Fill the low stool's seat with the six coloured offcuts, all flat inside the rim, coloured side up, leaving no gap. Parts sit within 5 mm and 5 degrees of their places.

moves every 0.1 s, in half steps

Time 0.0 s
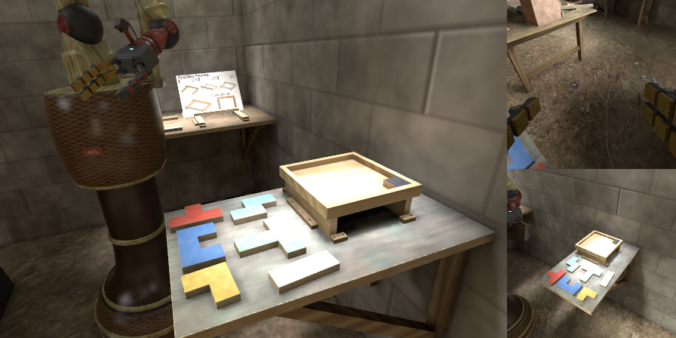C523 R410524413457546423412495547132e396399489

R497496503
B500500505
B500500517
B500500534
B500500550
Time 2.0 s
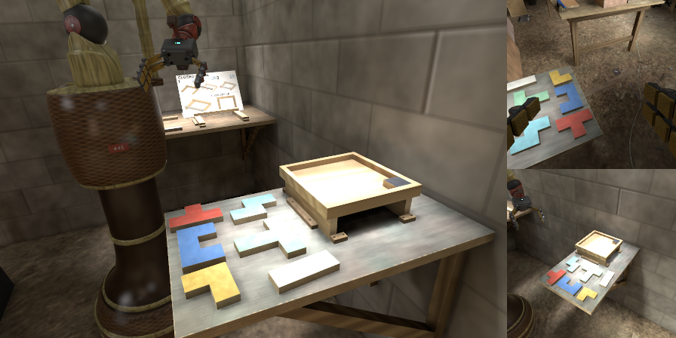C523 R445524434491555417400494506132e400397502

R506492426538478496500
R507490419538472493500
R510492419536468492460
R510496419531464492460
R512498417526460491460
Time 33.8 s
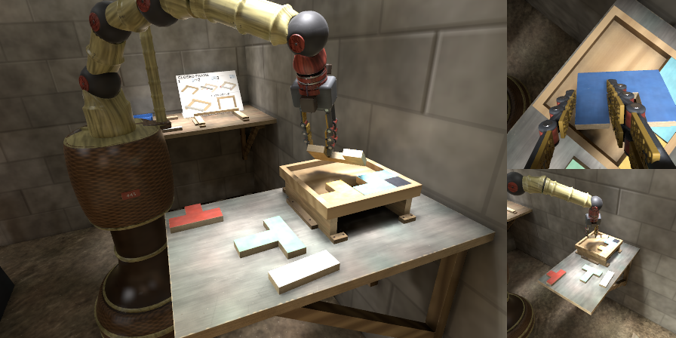C523 R542565425523591535583501444043e441474457

R553510552536562468500
R550512549533558465500
R547514547530556463500
R542518543525552463500
R535520539519546463500
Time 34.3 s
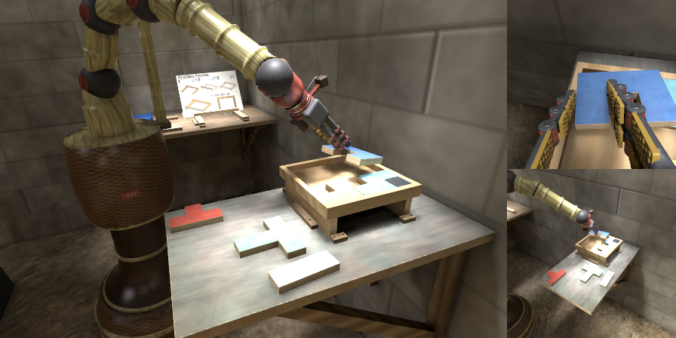C523 R555570437565567535546501411043e433471462

R528522532514538469500
R517526523508528478500
R508520512503516487500
hold
R497498500
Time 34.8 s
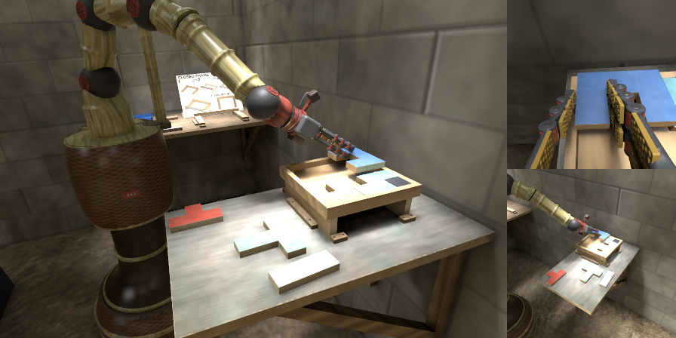C523 R559575441579555526531501405043e431475467

R496494502498500499500
hold
hold
R497500500
R494504500
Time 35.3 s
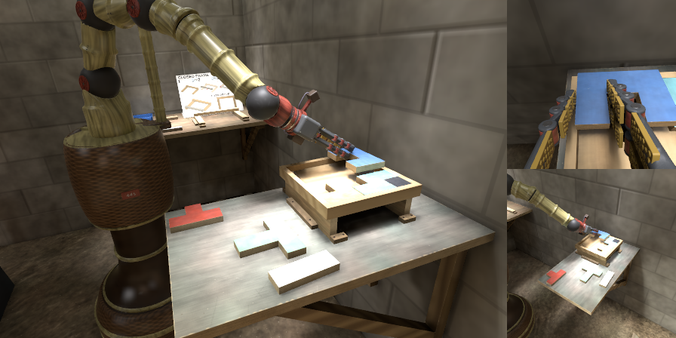C523 R559576441579555526531500405043e431476468

R494504500
R496502502
R497504500
R497508500
R497504500e496540499
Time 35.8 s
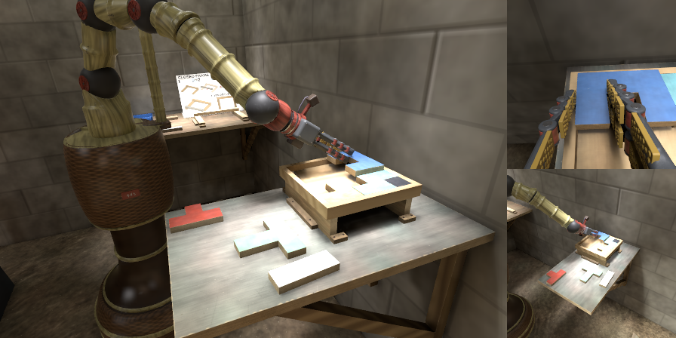C523 R559578441579555526531501405043e431477467

Re494536500
Re493534502
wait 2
Re494534500
R499498502
hold
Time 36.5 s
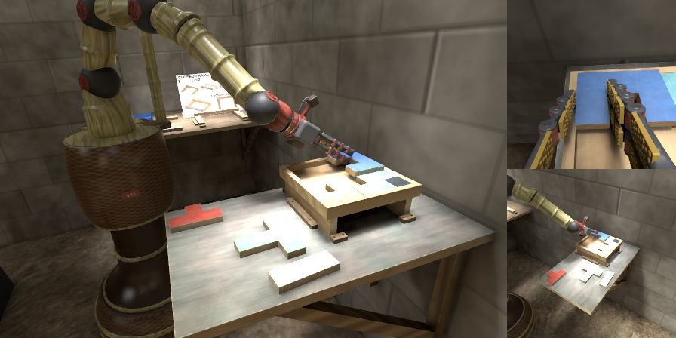C523 R559578441579555526531501405043e431477467

Re494534500
hold
Re494532500
hold
R499498502
R499502502
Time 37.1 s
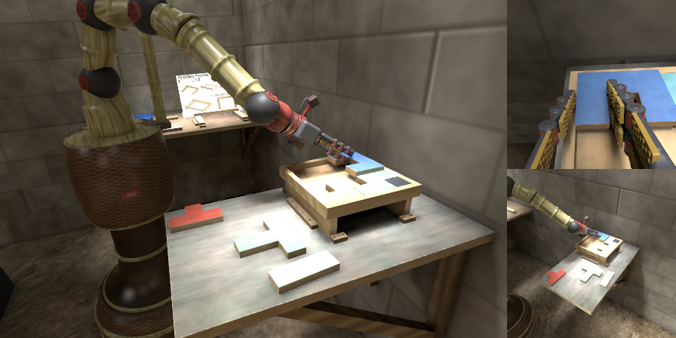C523 R559579441579555526531500405043e431478467

R500504503
R500504503
Re500532500
R499498502
Re501526498
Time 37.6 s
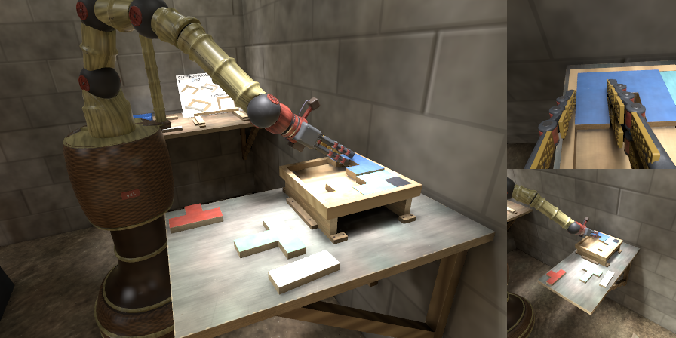C523 R560580441579555526531501405043e431481468

hold
hold
hold
R499498502498500499510
hold
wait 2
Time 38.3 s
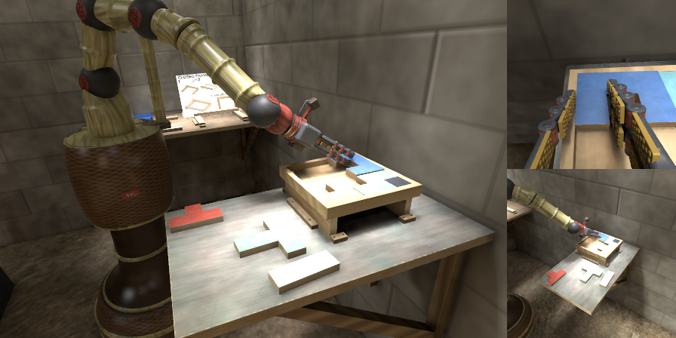C523 R560580441579555526531500405044e431481468

hold
hold
R496484502
R496460502
R497450500
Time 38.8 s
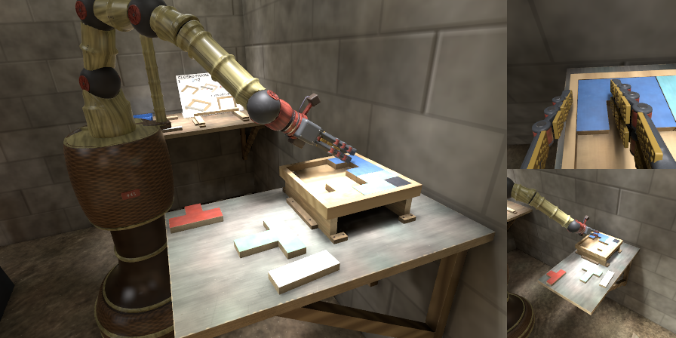C523 R560576441580555526531500405053e430480468

R496466502
hold
R500496500
hold
hold
hold
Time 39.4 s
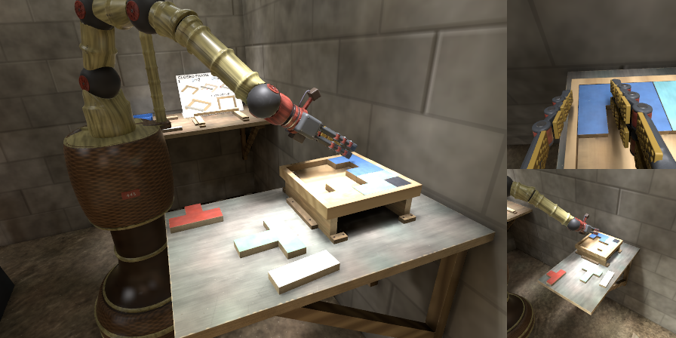C523 R560574441579555526531500405053e429477469

R496492502
hold
hold
hold
R483488474
